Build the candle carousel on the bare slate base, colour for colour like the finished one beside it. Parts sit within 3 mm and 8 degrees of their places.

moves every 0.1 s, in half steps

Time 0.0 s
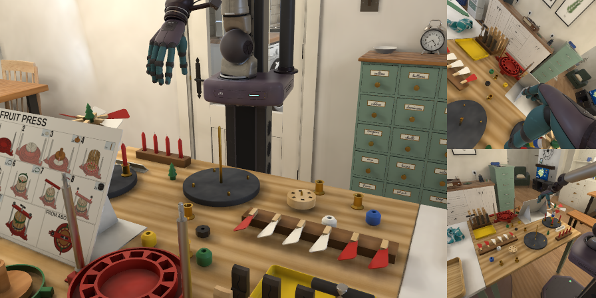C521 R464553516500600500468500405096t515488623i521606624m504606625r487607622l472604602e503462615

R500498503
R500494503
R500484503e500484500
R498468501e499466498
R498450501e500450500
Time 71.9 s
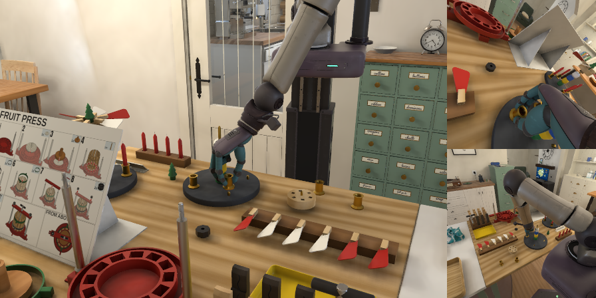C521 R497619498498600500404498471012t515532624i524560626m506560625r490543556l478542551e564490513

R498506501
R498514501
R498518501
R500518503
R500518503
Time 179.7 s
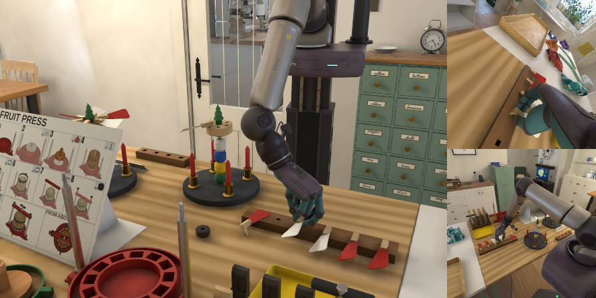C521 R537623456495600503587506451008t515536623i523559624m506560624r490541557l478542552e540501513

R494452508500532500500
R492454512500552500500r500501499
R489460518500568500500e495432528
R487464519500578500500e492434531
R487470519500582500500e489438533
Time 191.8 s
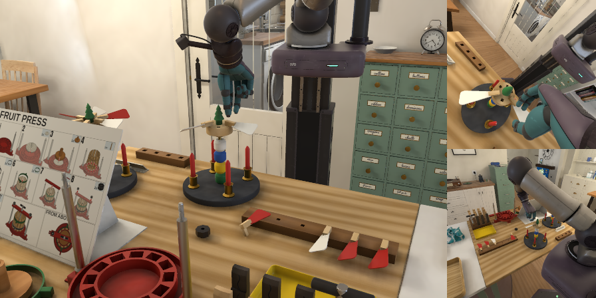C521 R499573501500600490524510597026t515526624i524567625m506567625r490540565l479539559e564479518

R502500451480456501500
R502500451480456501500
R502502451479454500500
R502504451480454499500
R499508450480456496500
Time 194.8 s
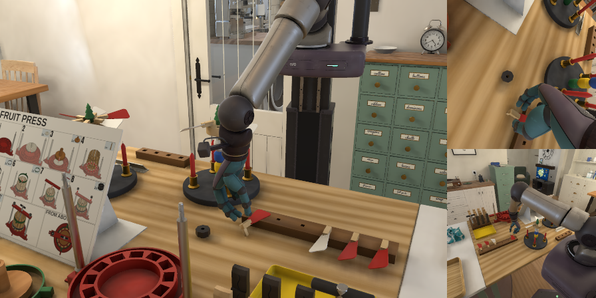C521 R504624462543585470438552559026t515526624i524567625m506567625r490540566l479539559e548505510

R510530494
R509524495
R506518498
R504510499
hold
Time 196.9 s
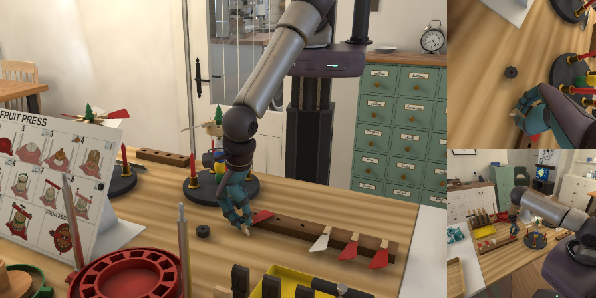C521 R505629461543585470438552558007t516535624i523559625m506557625r490540563l479539557e548510509

Ri499490496r500500497
Rl501501498
Rr500500497l500500498
hold
R500496503i498492497r500501497l500500498
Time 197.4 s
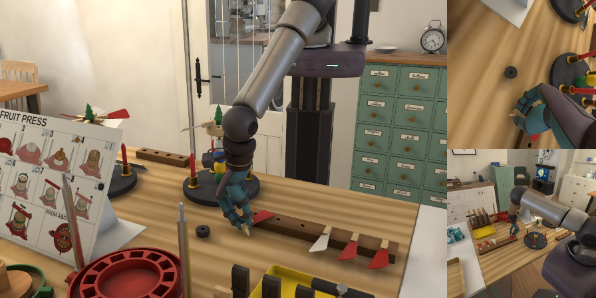C521 R505629461543585470438552558007t515534624i524557625m506556625r490540559l479539554e548510509

R500488503
R500476503
R498466501r499501498l500501499
R498454501
R500430503
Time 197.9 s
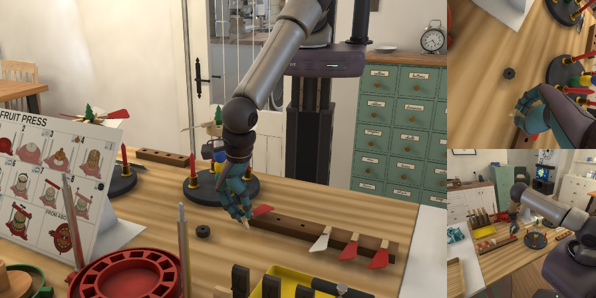C521 R505623461543585469438552558007t515535624i523557625m506557625r490542557l479541552e549506510

R501404504
R505378509501502502500r500502499l500501499
R507364515
R512360524503504503500e546404532
R519360534504506505500
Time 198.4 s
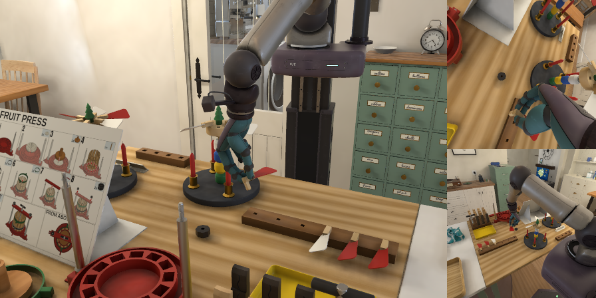C521 R506600462541586469438551559007t515535624i523557625m506557625r490543556l478542551e555488514

R529368549507508508500
R538380565509510511500
R550402586512514514500
R556424605514516517500
R552442619519520518500
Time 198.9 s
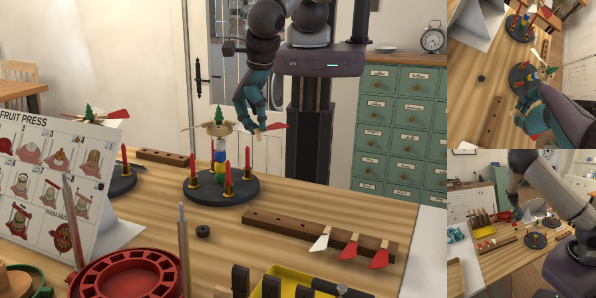C521 R516575479530591472440541569007t515535624i523557625m506557625r490543556l478542551e570468526

R535452626521522521500
R506454629523524520500
R476456629523524520500
R446460621524524519500
R427468614523522517500
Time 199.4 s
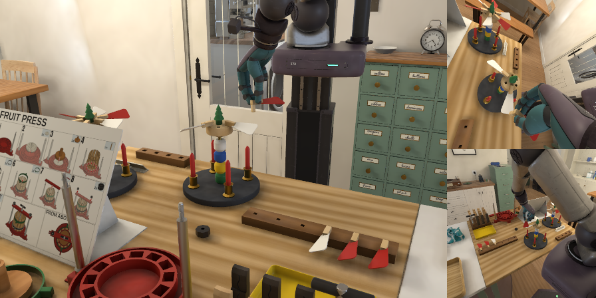C521 R513566506512598484448520583007t515535624i523557625m506557625r490543556l478542551e582460535

R419492602523520514500
R421518592520518514500
R440548568516514510500
R463564543
R483558523504504502500
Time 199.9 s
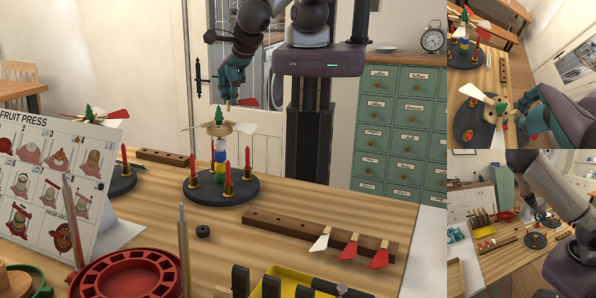C521 R499573521504600494456507590007t515535624i523557625m506557625r490543556l478542551e578466529

R494542511501502502500
R498522504
hold
hold
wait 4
R498500504503496497500
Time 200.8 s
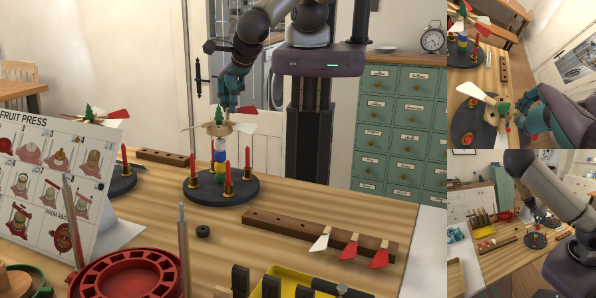C521 R499577521503600495457506590007t515535624i523557625m506557625r490543556l478542551e577469526

R497500503507494496500
R497502503512490495500
R496502501515488495500
R496502501512488495500
R497500503510490496500
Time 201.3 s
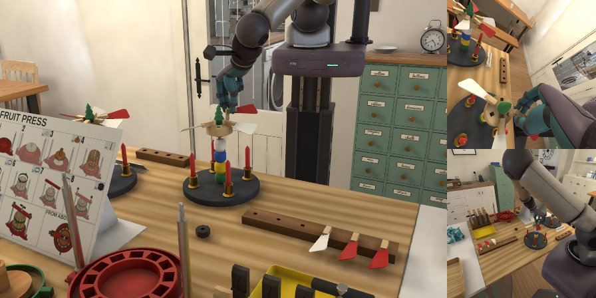C521 R499577521506600503451501587007t515535624i523557625m506557625r490543556l478542551e577472524

hold
hold
hold
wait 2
R496502501500500497500
R494506500500500494500
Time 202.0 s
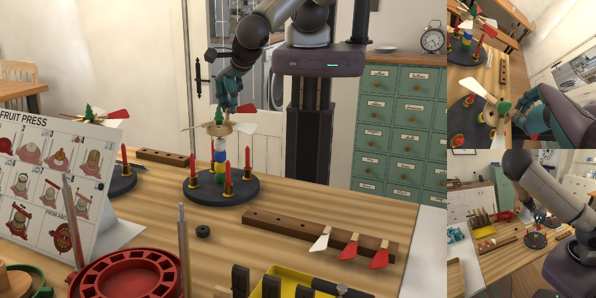C521 R499577522507600506449499586007t515535624i523557625m506557625r490543556l478542551e576472523

R494512500
R498514501502500496500
R500516503
R500514503
hold
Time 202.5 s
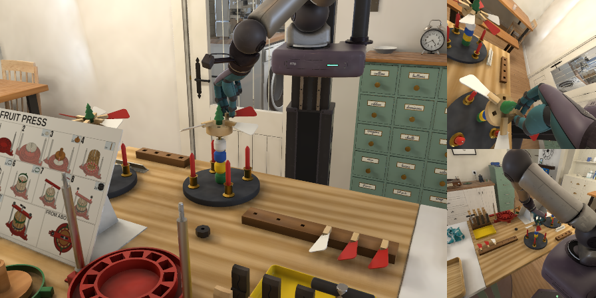C521 R498580521510599507449499586007t515535624i523557625m506557625r490543556l478542551e574474522

hold
hold
hold
R500504503499498498500
R498508504499494498500
R498512504500492500500
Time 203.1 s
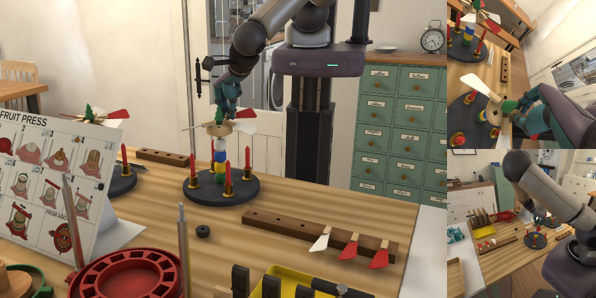C521 R498581521510599506448500585007t515535624i523557625m506557625r490543556l478542551e574474522

R497514505500490500500
R500512506500492500500
R498510504t501512496i499494498m500496498
R500504503498496501500t500504499i500498500m500498500
R498504501t500499500i500501500m500501500
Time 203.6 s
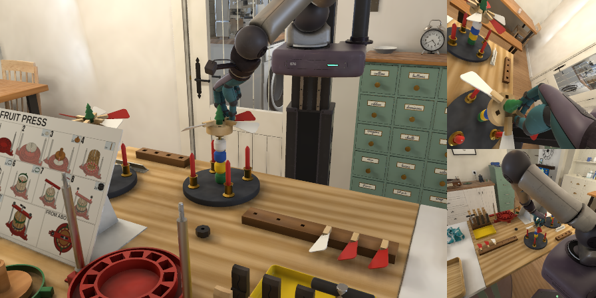C521 R498583522510599507444500583008t514534624i523557625m506557625r490543556l478542551e574475521

Rt501497500i500504500m500503500
Rt501495500i500506500m500505500
Rt501494500i500509501m500509500r500498504l500499504
Rt501494500i501510501m500506500r500499503l500499503
Ri501510501r500498507l501498506
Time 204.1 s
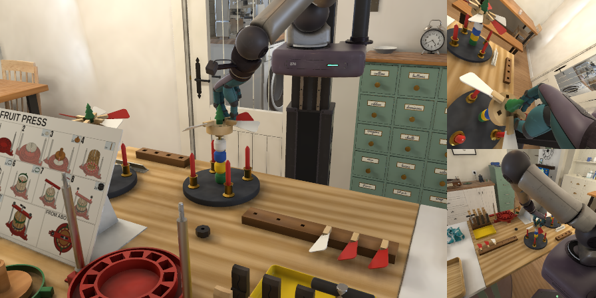C521 R498584522509599507443500582021t515528624i523562625m506565625r490542559l478541553e575475521

Ri501508501r500499504l500500503
Ri501507501r500500504l500500503
Rr500500502l500500502
Rt500500501i501504501r500500502
Rr500500502
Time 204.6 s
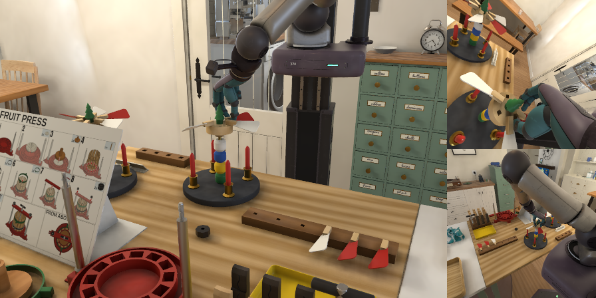C521 R498584522509599507443500582025t515527624i524568625m506566625r490541564l478540558e575475521

R500494503r500500502l501500501
R500480503t501500500i500502501r500499501
R498454504i500501501r500499501
R498424504t500501499i500497500l500499501
R500402503500498500500t500501500i500496500
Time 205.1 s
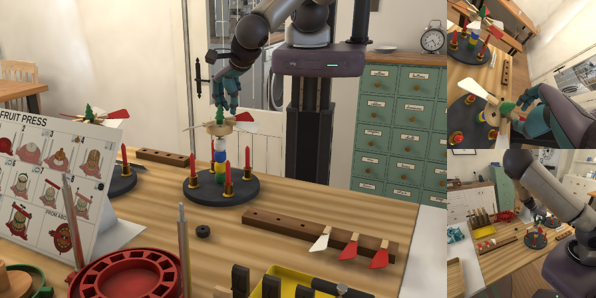C521 R498575522509599506443500582024t515527624i524569626m506566625r490540566l479539559e576471524

R502390499500494500500
R508404491500484500500
R516434478500466500500
R527474464499448498500
R535508451497432500500
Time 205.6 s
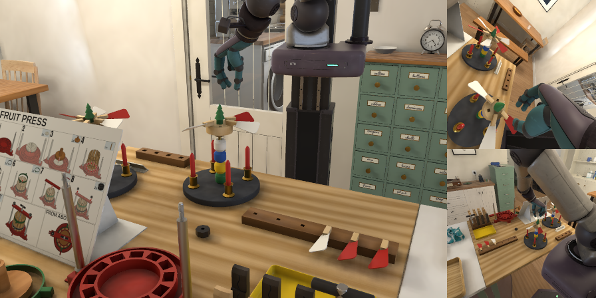C521 R501561518508599508427500568023t515528625i524566626m506566625r490540566l478539560e581460535

R539528445497422500500
R542538445496418501500
R544540444496416501500
R542540442496416501500
R542540442496416498500
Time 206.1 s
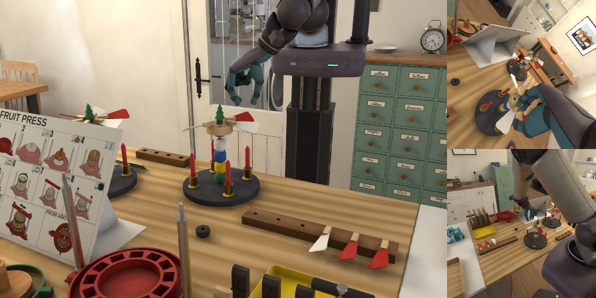C521 R510569505502600509401501515023t515528625i524566626m506566625r490540566l478539560e588458540

R541540443496418498500
R541540443496418498500
R542540445496418498500
R541540443496418498500
R539540445497418497500
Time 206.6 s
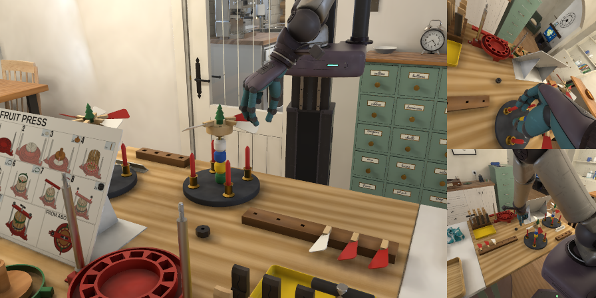C521 R519577493499600507410502456023t515528625i524566626m506566625r490540566l478539560e588458540

R541540443497418497500
R539540445497418497500
R541540443497418497500
R541540443499416496500
R541538443499416496500e408512473
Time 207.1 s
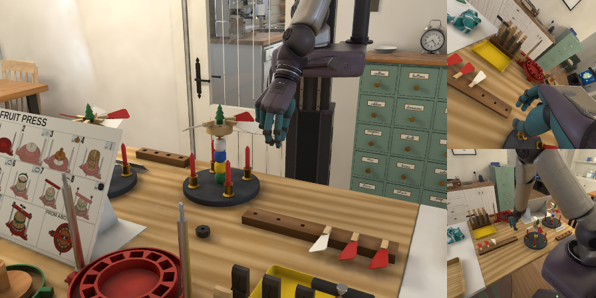C521 R528586480497600506452503412023t515528625i524566626m506566625r490540566l478539560e576459535

R538538443499416496500
R538538443499418496500
R538540443499418496500
R538538443499418496500e401540474
R538540443500418497500e423552469
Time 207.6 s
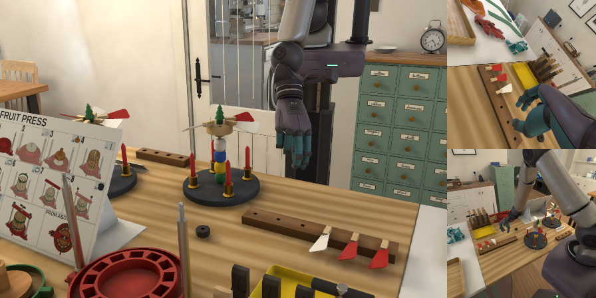C521 R537595468496600503511504401023t515528625i524566626m506566625r490540566l478539560e555464530

R538540443500418497500e453562458
R540540442503418497500e479570452
R538540443503418497500
R539540445504416499500
R536544447503420500500
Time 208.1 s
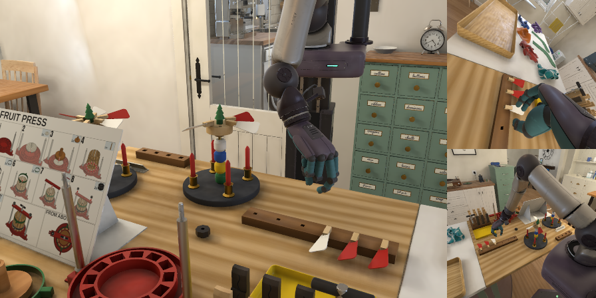C521 R546603455496600503566505425023t515528625i524566626m506566625r490540566l478539560e550478520

R536548450502424499500
R530556461502440499500
R517564477500462500500
R508560491
R502546499
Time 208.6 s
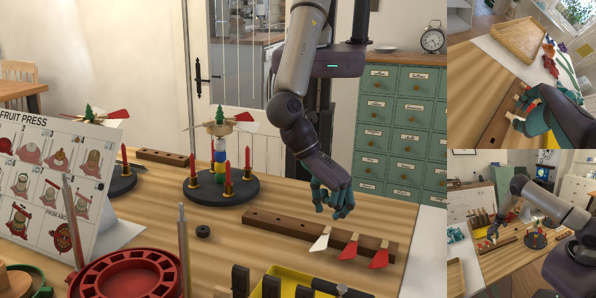C521 R550616448495600503587506451023t515528625i524566626m506566625r490540566l478539560e551496512

R498526501
hold
hold
R500500503
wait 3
R500510503
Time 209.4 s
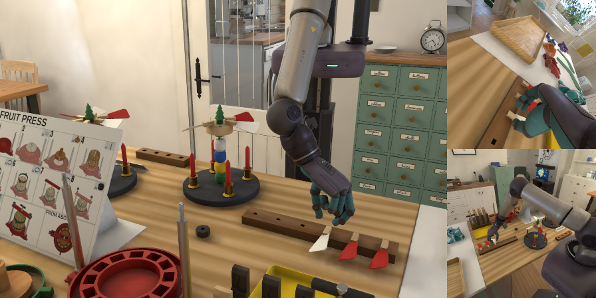C521 R551618448495600502587506451023t515528625i524566626m506566625r490540566l478539560e551499511

R501524504502498499500
R501538504
R501542504t500501499i500498499
R500538503t500506499i499495499m500498500r500500499l501500499
R500526503t500501500i500498500m500501500r500500501l501500500
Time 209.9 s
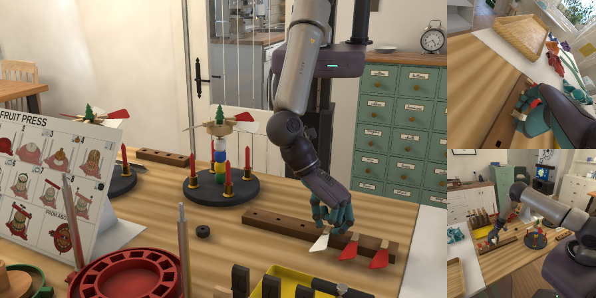C521 R551625448495600503587506452020t515529624i524564625m506565625r490540566l478539559e550505509

R500514503t500505499i499497499m500498499r500500499l500500499
Rt500498500i500501500m500499500r500500501l500500501
hold
R497502503t500502501i500498501m500497501
Rt500503501m500496501
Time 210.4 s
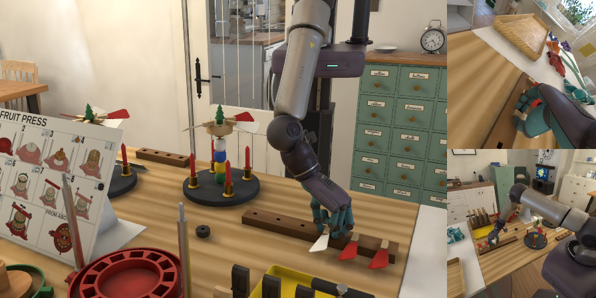C521 R551627448496600503587505452017t515530624i523562625m506563625r490540567l479539560e550507509

Rt500504500i500497500
Rt500505500i500495500m500495500
Rt499500500i500495500m500495500
Ri500496500m500499500
Ri500494500
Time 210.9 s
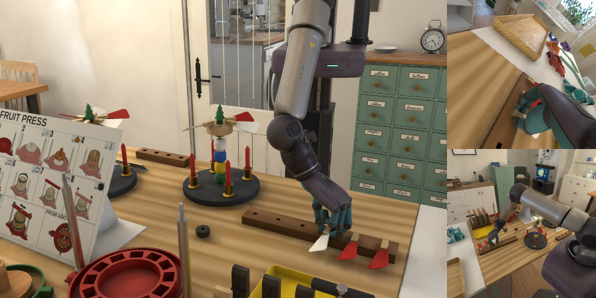C521 R551627448496600503587505452011t515532625i524557626m506558626r490540567l479539560e550507509

Rt501510498i500498499m500497499r500500499l500500499
Rt501517495i499496498m500494497r500500497l501500497
Rt502522492i498493496m500491496
Rt502519493r500500497
Ri498491497m499491496r500500497l501500497
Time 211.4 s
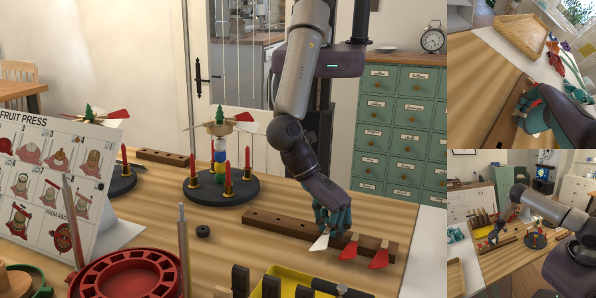C521 R551627448496600503587505452008t515535624i524557625m507558625r490540564l479539557e550507509

Rr500500497
Rr500500497
Rr500500497l500500498
hold
Rm499491496r500501497l500501498
R498498504
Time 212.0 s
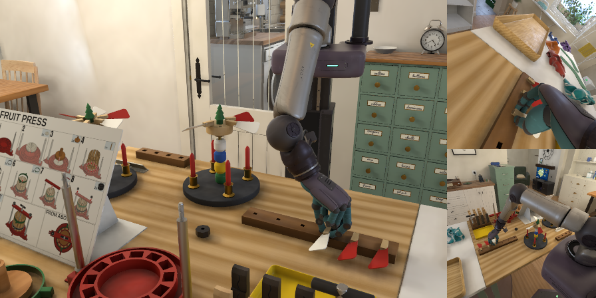C521 R551627448496600503587505452008t515535624i523557625m506558625r490540558l479539553e550507509

R498488504
R498474504r499501499l500501499
R498462504e501468507
R491444511e495452512
R481426524i498490496r500501499l500501499
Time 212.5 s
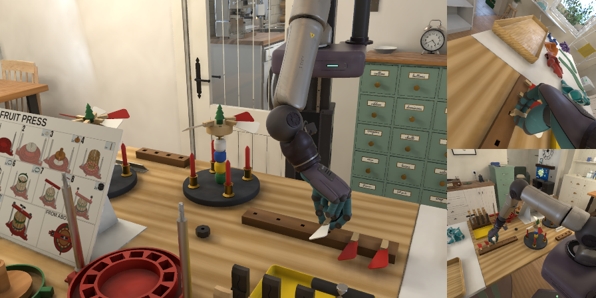C521 R550620449495600503587506452007t515535624i523557626m506558625r490541557l479541552e550502510

R466410543
R453402565
R442402579t503517494r500501499
R434406586
R431410589500502500500
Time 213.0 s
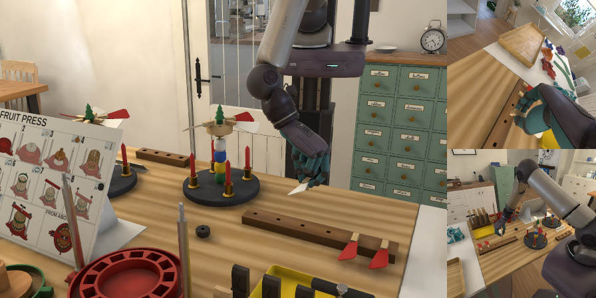C521 R540600463495600503587505452007t515535624i523557625m506558625r490542556l478542551e547482518

R431414591501506502500
R429414593501516502500e480416565
R429416596503528500500
R428416594502544499500
R429418593502560499500
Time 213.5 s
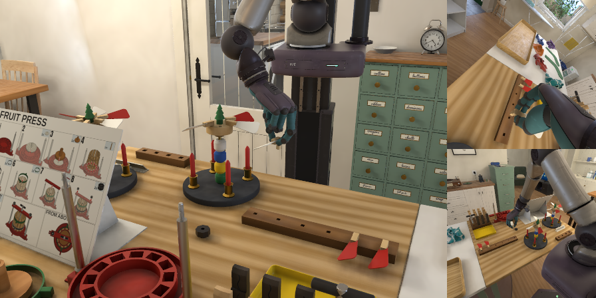C521 R524583482495600504577506436007t515535624i523557625m506558625r490542556l478542551e543464533

R433422587500572500500
R440428581500578500500
R447434573500582500500
R451440566502584499500
R454446561503584500500
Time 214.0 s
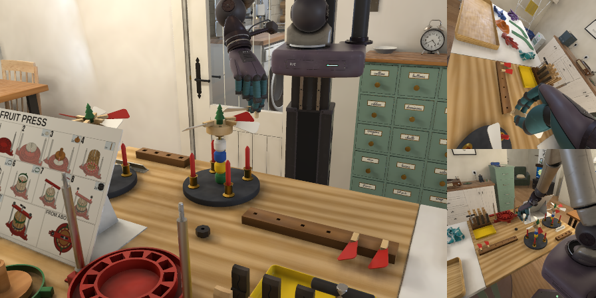C521 R512568498499600506529506404007t515535624i523557625m506558625r490542556l478542551e547449550

R458450555501582502500
R461454552501582502500
R464456550500582500500
R464460547500584500500
R465464546500584500500
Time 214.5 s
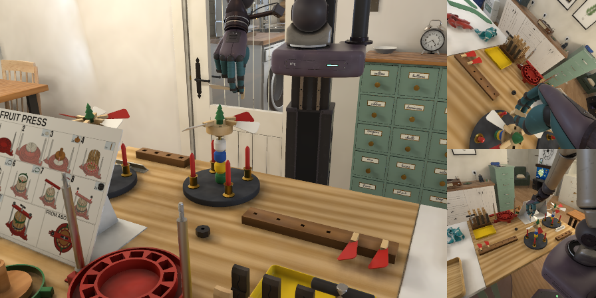C521 R504559508503600506469506405007t515535624i523557625m506558625r490542556l478542551e556441563

R465468546501584502500
R465474546501584502500
R465480546501582502500
R465490546501584502500
R465500546501584502500e618560392
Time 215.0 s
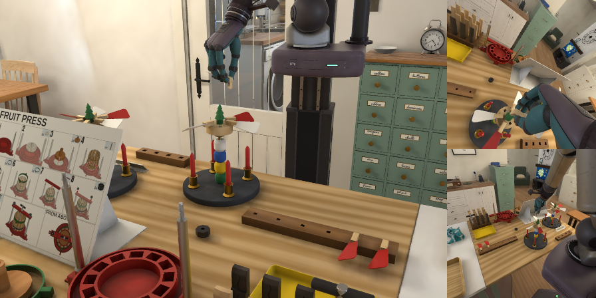C521 R497555518506600504420507440007t515535624i523557625m506558625r490542556l478542551e570440564

R465514546501584502500e628600352
R467540542500578503500e614634332
R470572536500570503500e571644341
R476592531500554503500e522618378
R483596523500534500500e480574419
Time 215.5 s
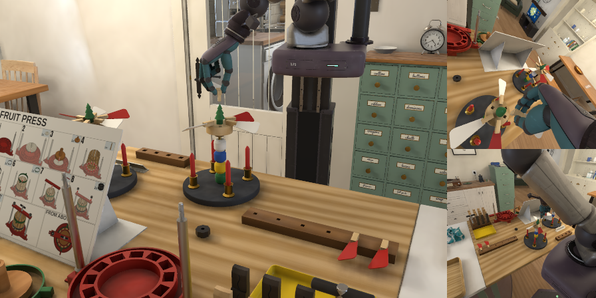C521 R491567525506600501401506487007t515535624i523557625m506558625r490542556l478542551e589464534

R490580516e465536456
R497556508500506500500e466514476
R501532504500502500500e478504490
hold
R500504503
